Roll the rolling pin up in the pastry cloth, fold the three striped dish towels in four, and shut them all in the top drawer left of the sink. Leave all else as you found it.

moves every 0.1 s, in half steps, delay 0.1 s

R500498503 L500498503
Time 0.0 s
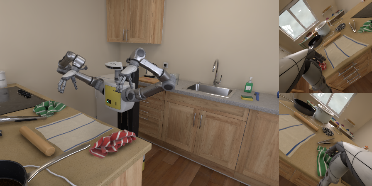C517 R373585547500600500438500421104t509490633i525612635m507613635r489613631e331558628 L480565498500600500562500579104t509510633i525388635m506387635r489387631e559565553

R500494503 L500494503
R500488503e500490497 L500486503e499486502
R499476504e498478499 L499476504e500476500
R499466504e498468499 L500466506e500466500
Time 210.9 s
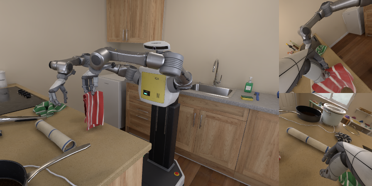C517 R383590492527596500439517422024t515530634i525570636m507571636r489571631e395534599 L436566472499600501574501432000t518455633i525440636m507441635r489446631e540520444

Lt501489496
Lt501489496
Lt501489496
Lt501489496
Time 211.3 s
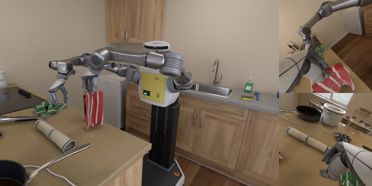C517 R383590492527596500439517422024t515530634i525570636m507571636r489571631e395534599 L436566472499600501574501432000t518455633i525440636m507441635r489446631e540520444

Lt501489496
Lt501489496
Lt501489496
Lt501489496
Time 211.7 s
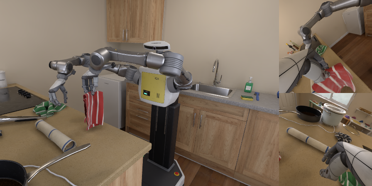C517 R383590492527596500439517422024t515530634i525570636m507571636r489571631e395534599 L436566472499600501574501432000t518455633i525440636m507441635r489446631e540520444

Lt501489496
Lt501489496
Lt501489496
Lt501489496
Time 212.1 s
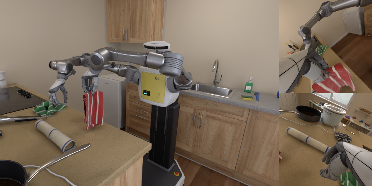C517 R383590492527596500439517422024t515530634i525570636m507571636r489571631e395534599 L436566472499600501574501432000t518455633i525440636m507441635r489446631e540520444

Lt501489496
Lt501489496
Lt501489496
Lt501489496
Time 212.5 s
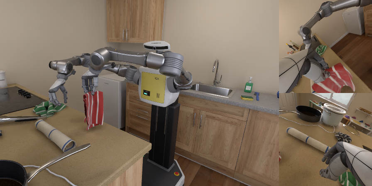C517 R383590492527596500439517422024t515530634i525570636m507571636r489571631e395534599 L436566472499600501574501432000t518455633i525440636m507441635r489446631e540520444

Lt501489496
Lt501489496
Lt501489496
Lt501489496
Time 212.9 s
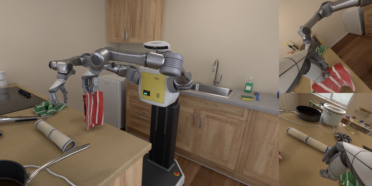C517 R383590492527596500439517422024t515530634i525570636m507571636r489571631e395534599 L436566472499600501574501432000t518455633i525440636m507441635r489446631e540520444

Lt501489496
Lt501489496
Lt501489496
Lt501489496
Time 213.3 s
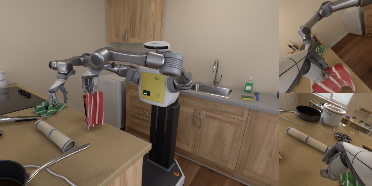C517 R383590492527596500439517422024t515530634i525570636m507571636r489571631e395534599 L436566472499600501574501432000t518455633i525440636m507441635r489446631e540520444

Lt501489496
Lt501489496
Lt501489496
Lt501489496
Lt501489496
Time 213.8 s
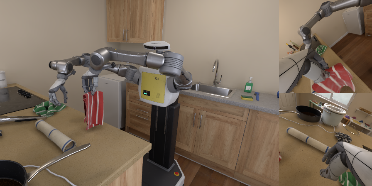C517 R383590492527596500439517422024t515530634i525570636m507571636r489571631e395534599 L436566472499600501574501432000t518455633i525440636m507441635r489446631e540520444

L504498498t501489496 B500499500
L507498495t501489496 B499497500
L507498495t501489496 B499496500
L508498497t501489496 B499496500
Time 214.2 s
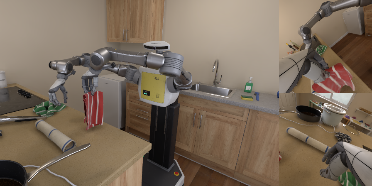C517 R382590493527596501439517422024t515530634i525570636m507571636r489571631e395534599 L436566471499600501574501433000t518455633i525440636m507441635r489446631e540520444

L511498494t501489496 B498495500
L513498488t501489496 B498493500
L513496488t501489496 B498493500
L512498486t501489496 B498492500
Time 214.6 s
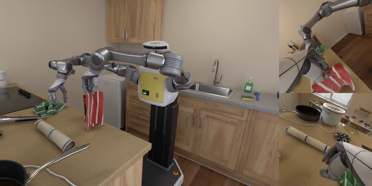C517 R381590495527596500439517422024t515530634i525570636m507571636r489571631e393534601 L436566472499600501574501433000t518455633i525440636m507441635r489446631e540520445

L513500485t501489496 B497491500
L516498485t501489496 B497490500
L517496483t501489496 B497489500
L519496482t501489496 B497488500
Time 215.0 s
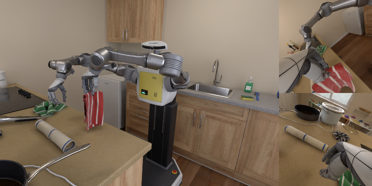C517 R378590498527596500439517422024t515530634i525570636m507571636r489571631e391534604 L436566472499600501574501432000t518455633i525440636m507441635r489446631e540521447

L517498480t501489496 B497488500
L519500482t501489496e508502497 B496487500
L521498479t501489496 B496486500
L521496479t501489496 B496486500
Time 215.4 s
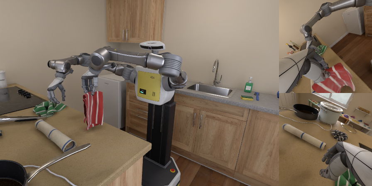C517 R375590503527596501439517422024t515530634i525570636m507571636r489571631e388534609 L436567471499600501574501433000t518455633i525440636m507441635r489446631e540521450

L521498476t501489496 B496486500
L522500474t501489496 B496485500
L522498474t501489496 B496484500
L521498476t501489496 B495484500
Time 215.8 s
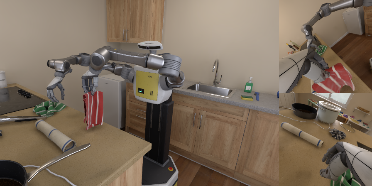C517 R371590508527596500439517422024t515530634i525570636m507571636r489571631e384534614 L436566471499600501574501433000t518455633i525440636m507441635r489446631e540522453

L522498474t501489496 B495484500
L525498474t501489496e512504495 B495484500
L526498473t501489496e510502495 B495483500
L524498473t501489496 B495483501
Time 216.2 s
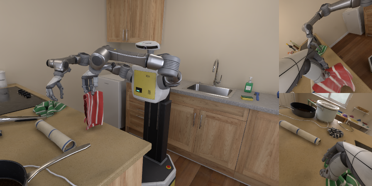C517 R367590514527596500439517422024t515530634i525570636m507571636r489571631e380534620 L436566472499600501574501432000t518455633i525440636m507441635r489446631e539523458

L522498474t501489496 B496483501
L524500473t501489496 B495483500
L524498473t501489496 B495483500
L525496474t501489496 B495484500
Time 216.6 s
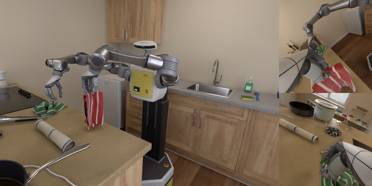C517 R362590520527596501439517422024t515530634i525570636m507571636r489571631e375534625 L435567471499600501574501433000t518455633i525440636m507441635r489446631e539524462

L525496474t501489496 B496484500
L524500473t501489496 B496484500
L521500473t501489496e504502498 B495484500
L521498476t501489496 B495484500
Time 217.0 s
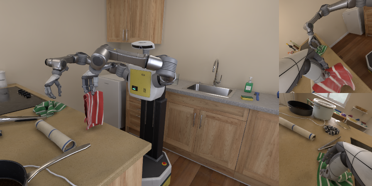C517 R358590525527596500439517422024t515530634i525570636m507571636r489571631e371534631 L436566471499600501574501433000t518455633i525440636m507441635r489446631e538526467

L521496479t501489496 B496485500
L521498479t501489496 B496486500
L520500477t501489496 B496486500
L520498477t501489496 B496487500
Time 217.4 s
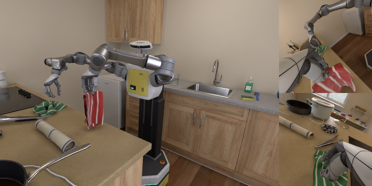C517 R354590531527596500439517422024t515530634i525570636m507571636r489571631e367534637 L435566472499600501574501433000t518455633i525440636m507441635r489446631e536526472

L520498480t501489496 B496487500
L519498482t501489496 B497488500
L517498483t501489496 B497489500
L514498483t501489496 B497490500
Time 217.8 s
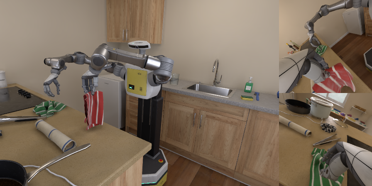C517 R351590536527596500440517422024t515530634i525570636m507571636r489571631e364534641 L435566472499600501574501433000t518455633i525440636m507441635r489446631e535527476

L515500486t501489496 B497490500
L513498488t501489496 B498491500
L512498489t501489496e494498500 B498492500
L512498489t501489496 B498493500
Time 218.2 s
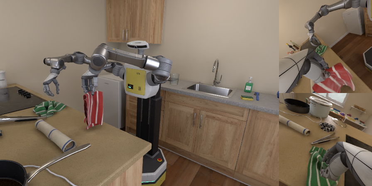C517 R349590539527596500439517422024t515530634i525570636m507571636r489571631e361534645 L435566472499600501574501433000t518455633i525440636m507441635r489446631e534528479

L511498491t501489496 B498494500
L509498492t501489496 B499495500
L508498494t501489496 B499496500
L507498495t501489496
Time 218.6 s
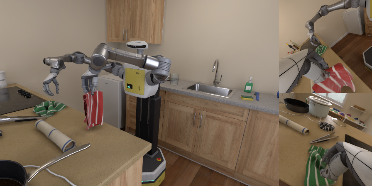C517 R347590541527596500439517422024t515530634i525570636m507571636r489571631e359534647 L435566472499600501574501433000t518455633i525440636m507441635r489446631e533527481

Lt501489496 B499499500
L506498500t501489496
Lt501489496
Lt501489496
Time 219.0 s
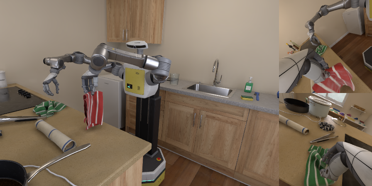C517 R347590541527596500439517422024t515530634i525570636m507571636r489571631e359534648 L435566472499600501574501433000t518455633i525440636m507441635r489446631e533527482

Lt501489496
Lt501489496
Lt501489496
Lt501489496
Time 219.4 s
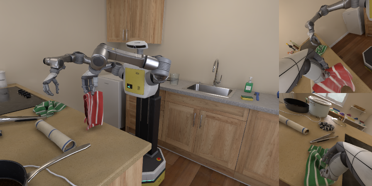C517 R347590541527596500439517422024t515530634i525570636m507571636r489571631e359534648 L435566472499600501574501433000t518455633i525440636m507441635r489446631e533527482

Lt501489496
Lt501489496
Lt501489496
Lt501489496
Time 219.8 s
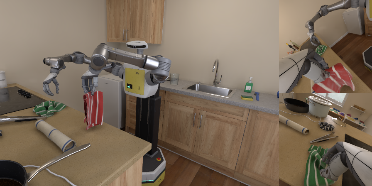C517 R347590541527596500439517422024t515530634i525570636m507571636r489571631e359534648 L435566472499600501574501433000t518455633i525440636m507441635r489446631e533527482

Lt501489496
Lt501489496
L507498495500496500500t501489496
L521498473500486500500t501489496
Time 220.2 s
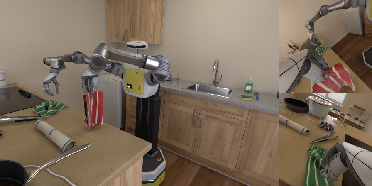C517 R347590541527596500439517422024t515530634i525570636m507571636r489571631e359534648 L435566472499600501574501433000t518455633i525440636m507441635r489446631e533527482

L536498449500474500500t501489496
L542498439500468500500t501489496
L542500439500468500500t501489496e531496501
L538500440500468500500t501489496
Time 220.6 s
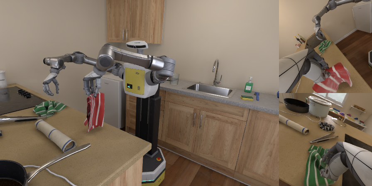C517 R347590541527596500439517422024t515530634i525570636m507571636r489571631e359534648 L442566461500600501585501448000t518455633i525440636m507441635r489446631e539528481

L536496444499468502500t501489496
L534498445497468500500t501489496
L536498446498466499500t501489496
L533498449500466500500t501489496
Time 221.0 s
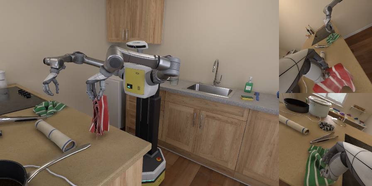C517 R347590541527596500439517422024t515530634i525570636m507571636r489571631e359534648 L449566448500600501595501470000t518455633i525440636m507441635r489446631e546527481

L532498451497468500500t501489496
L528498453497468500500t501489496m499504498e511492502
L528498455500468500500t501489496e507490504
L525498458500468500500t501489496
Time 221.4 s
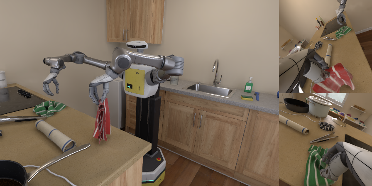C517 R347590541527596500439517422024t515530634i525570636m507571636r489571631e359534648 L455566437500600501600500494000t518455633i525440636m507442635r489446631e552526482

L524498460497468500500t501489496
L523498459496468502500t501489496
L523498461496468505500t501489496
L523500459496468505500t501489496
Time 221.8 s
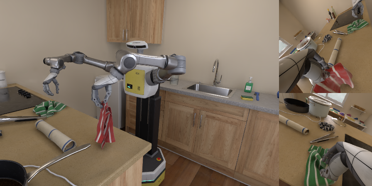C517 R347590541527596500439517422024t515530634i525570636m507571636r489571631e359534648 L460566427499600500598501518000t518455633i525440636m506442635r489446631e555524483

L523500459496468505500t501489496
L521502460496468505500t501489496
L520504462495468506500t501489496
L520504462495468506500t501489496e504498501
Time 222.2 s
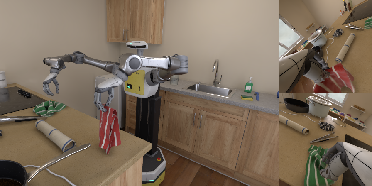C517 R347590541527596500439517422024t515530634i525570636m507571636r489571631e359534648 L464567418496600497591505541000t518454633i525440636m506442635r489446631e558524483

L517504465496470505500t501489496e499496502
L516506469496470505500t501489496e497496500
L515508473496468505500t501490496
L511508478495468506500t501490496
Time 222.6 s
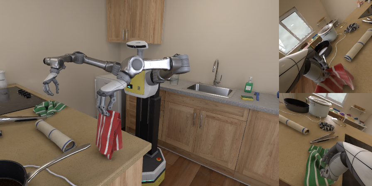C517 R347590541527596501439517422024t515530634i525570636m507571636r489571631e359534648 L467569410493600494579509561000t518454633i525440636m506442635r489446631e560523484

L507510485495468506500t501490496
L508512494493472508500t501489496
L510516501491478508500t501489496
L517530514485488511500t501490496
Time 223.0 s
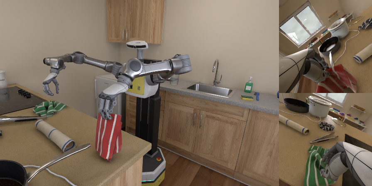C517 R347590541527596501440517422024t515530634i525570636m507571636r489571631e359534648 L469571407490599488563515576000t518454633i525440636m506442635r489446631e562523484

L522542527483496514500t501490496
L530552536481500516500t501490496
L531552540481502516500t501490497
L530550542484502515500t501490497
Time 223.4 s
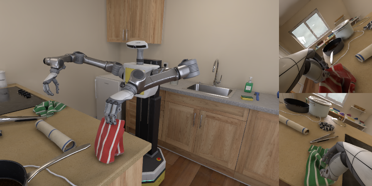C517 R347590541527596500440517422024t515530634i525570636m507571636r489571631e359534648 L473580412482595475558531575000t518454633i525440636m506442635r489446631e574529486

L528546540485502514500t501490496
L530542539484500513500t501489496r500501500
L530540539484500513500t501489496m500504498
L530540539485502514500t501489496
